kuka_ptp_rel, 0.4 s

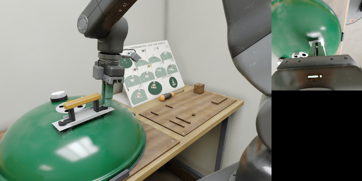R joints -30 33 93 11 51 -76, 475 199 155, -2 15 -99, -99 -15 0, 8. Torso joints 439. Camera -78 359 410, 84 -40 -36, -44 -90 -2

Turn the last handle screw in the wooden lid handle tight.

PTP_REL {A1 -2.69, A2 -2.16, A3 4.77, A4 -4.84, A5 -7.41, A6 39.85}
GRIP(22.8)
